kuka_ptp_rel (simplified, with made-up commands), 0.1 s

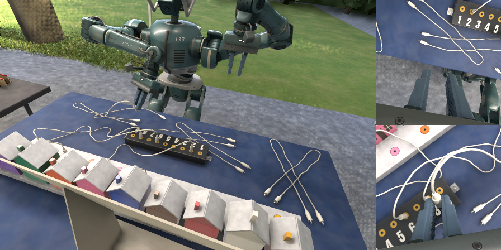R joints 108 5 -100 93 80 -93 111, 483 12 167, 44 -22 -87, -42 -91 2, 11. L joints 144 62 -112 96 -62 113 -145, 386 352 338, 0 0 -100, 0 -100 0, 23. Torso joints 260. Base. Camera 1063 365 597, -77 -19 -62, -29 96 7

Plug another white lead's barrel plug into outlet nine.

R: PTP_REL {A1 -0.68, A2 0.01, A3 -3.53, A4 2.64, A5 -6.44, A6 2.27, A7 1.45}
R: GRIP(0.0)
L: PTP_REL {A1 0.01, A2 0.04, A3 0.00, A4 0.06, A5 -0.01, A6 -0.01, A7 0.02}
